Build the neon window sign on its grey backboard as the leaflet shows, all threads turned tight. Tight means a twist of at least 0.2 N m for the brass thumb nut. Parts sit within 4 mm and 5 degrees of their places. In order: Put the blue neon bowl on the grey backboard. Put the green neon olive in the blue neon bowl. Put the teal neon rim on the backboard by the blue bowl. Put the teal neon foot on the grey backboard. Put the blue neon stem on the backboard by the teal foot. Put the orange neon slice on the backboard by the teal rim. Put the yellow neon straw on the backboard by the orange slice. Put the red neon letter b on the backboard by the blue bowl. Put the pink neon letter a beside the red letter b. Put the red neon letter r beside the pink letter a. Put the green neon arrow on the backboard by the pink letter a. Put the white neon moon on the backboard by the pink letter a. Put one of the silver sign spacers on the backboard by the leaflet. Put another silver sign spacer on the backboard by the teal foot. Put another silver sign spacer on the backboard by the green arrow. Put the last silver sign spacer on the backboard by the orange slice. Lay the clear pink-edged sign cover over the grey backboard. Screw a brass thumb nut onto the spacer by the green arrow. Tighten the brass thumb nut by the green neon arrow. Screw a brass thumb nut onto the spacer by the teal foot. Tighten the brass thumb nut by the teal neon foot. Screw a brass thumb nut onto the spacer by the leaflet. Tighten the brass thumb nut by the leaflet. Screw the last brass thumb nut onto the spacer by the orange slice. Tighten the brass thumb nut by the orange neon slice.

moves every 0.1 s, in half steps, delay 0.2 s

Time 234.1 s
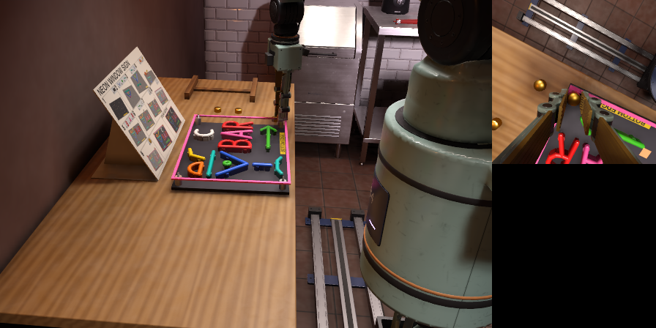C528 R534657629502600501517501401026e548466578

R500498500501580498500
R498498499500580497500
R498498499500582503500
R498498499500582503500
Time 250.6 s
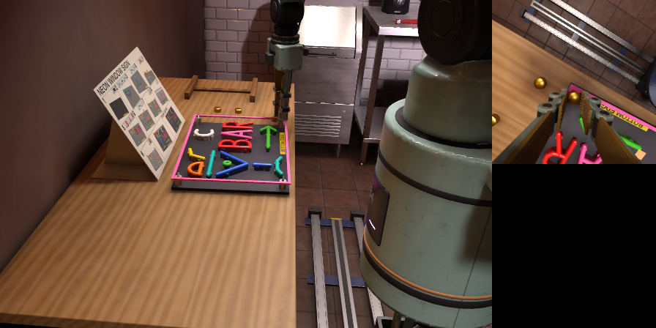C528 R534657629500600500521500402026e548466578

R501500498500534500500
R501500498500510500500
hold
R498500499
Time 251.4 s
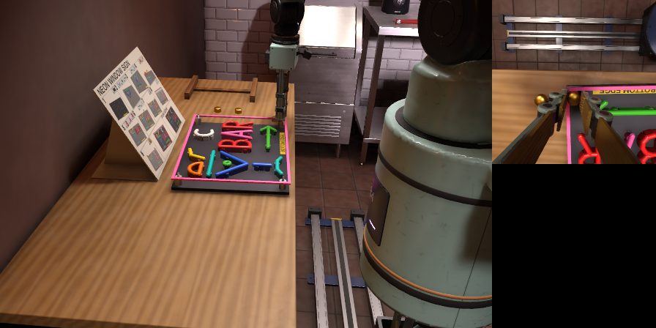C528 R534657629500600501475501403025e548466578

hold
hold
R498500499498502499512
hold
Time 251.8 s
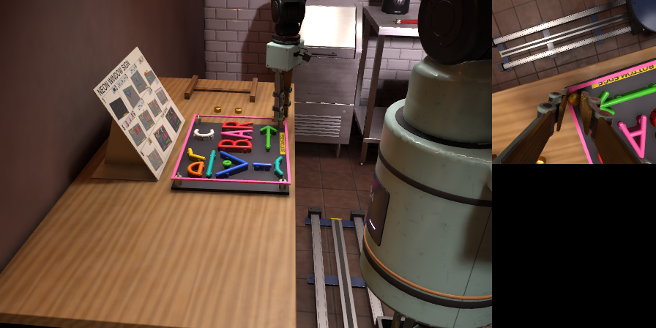C528 R534657629499600500451500413025e549466578

R500498497
hold
hold
hold
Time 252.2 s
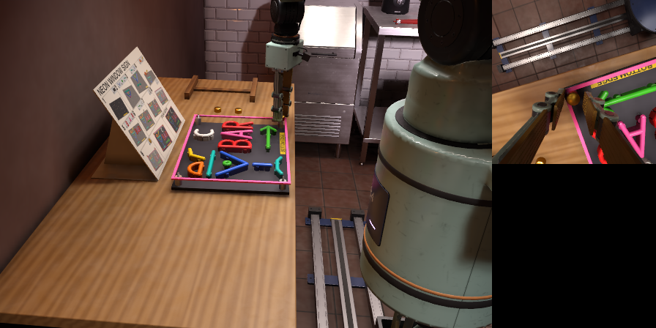C528 R534657628500600500450500413038e549466578

hold
R499492502
R499478502
R500462506500486500500
R499452510500466500500
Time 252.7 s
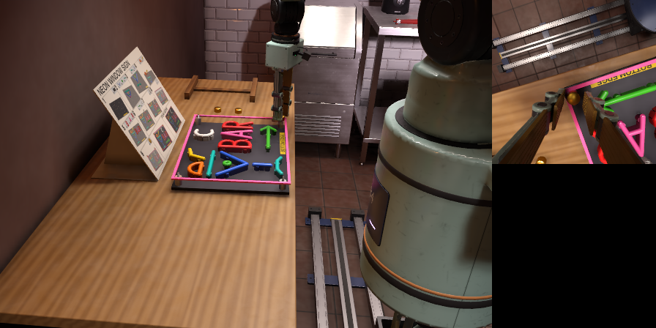C528 R534656629500600500450500413038e549466578

R497462519500448500500
R496482523500432500503
R496498529500424500500
R496502529500424500500
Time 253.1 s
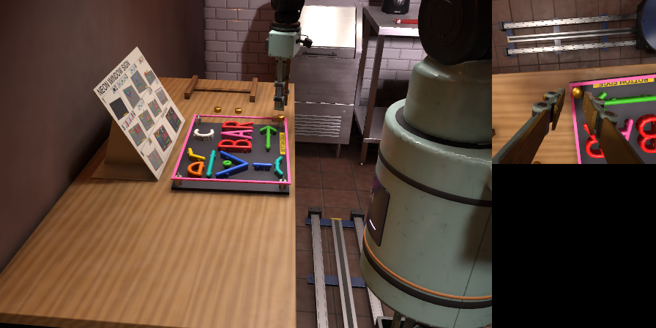C528 R533647632500600500484500401038e550460575

R495502527500424500500
R495500527501424498500
R496500526501424498500
R496500526502424501500
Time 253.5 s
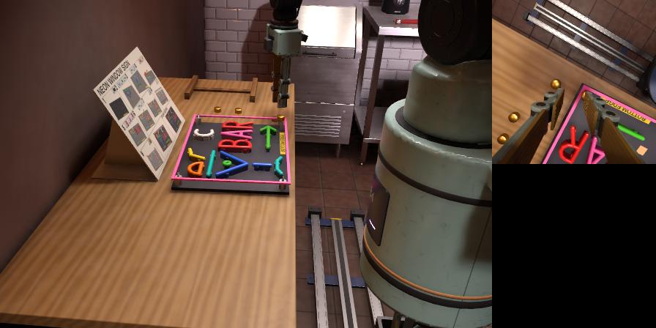C528 R532648637500600500533500406041e550463577

R496500529502424501503
R496500529500424500500
R495500527500424500500
R496502526502424501500
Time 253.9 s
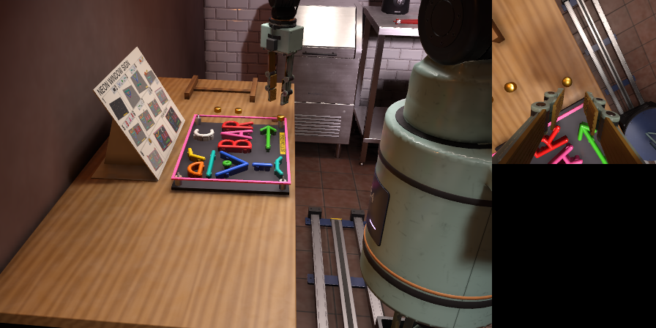C528 R531647644500600499583500445044e550466579

R496520523502434501500
R498548517503450500500
R498562511503470500500
R500554503
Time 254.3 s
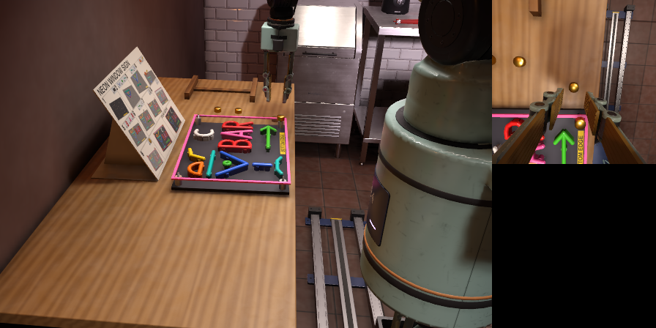C528 R531652649500600499600500490044e550472582

R499532502
hold
R500502500
hold
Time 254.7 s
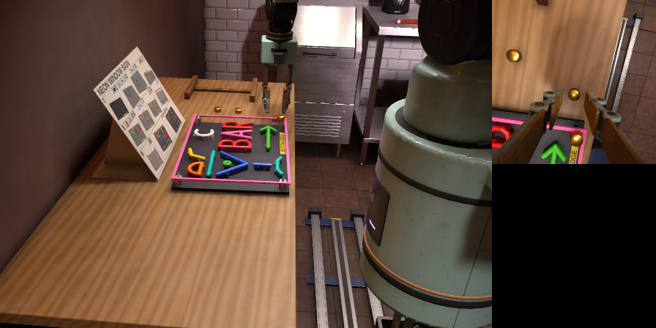C528 R531660649500600500600500495044e549478584

hold
R500508500
R501520498
R501534498
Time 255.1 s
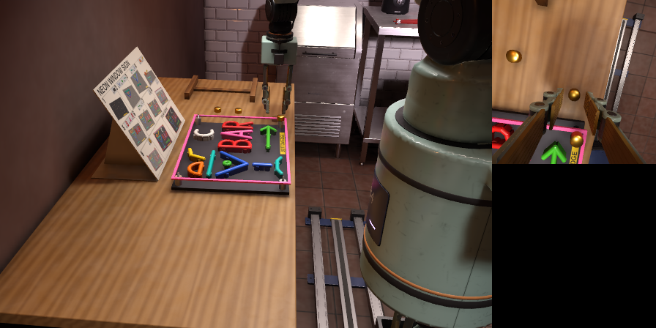C528 R531660649500600500600500495044e549478584

R501538498
R501530498
hold
hold
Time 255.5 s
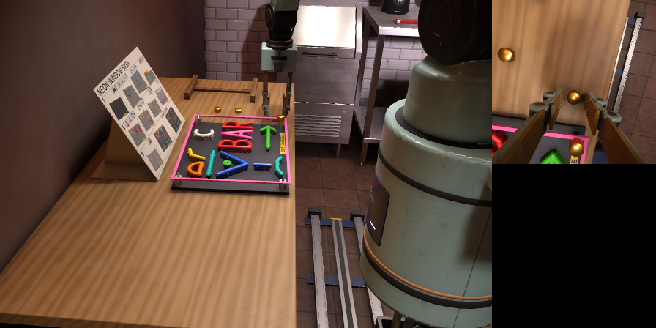C528 R531668649500600500600500495044e548484586

R500500500500500500470
R500502500
hold
hold
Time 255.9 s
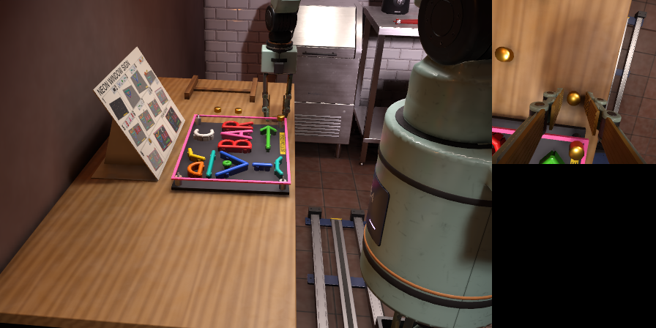C528 R531668649500600500600500495043e549484586

hold
hold
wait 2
R500484500
R500468500
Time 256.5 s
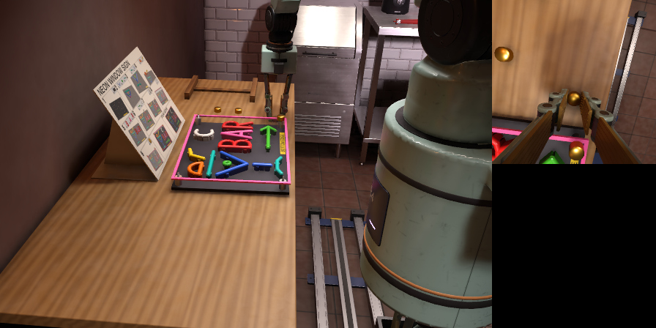C528 R531668649500600500600500495025e548485586

R500442500
R500428497500498500500
R499422486498490499500
R499430470497476500500
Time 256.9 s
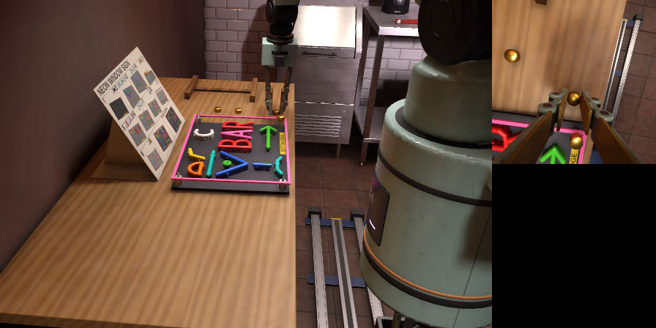C528 R531657649500600501600500495025e549475583

R499458446496456499500
R499484422497436497500
R498500408498426499500
R499500404498426499500
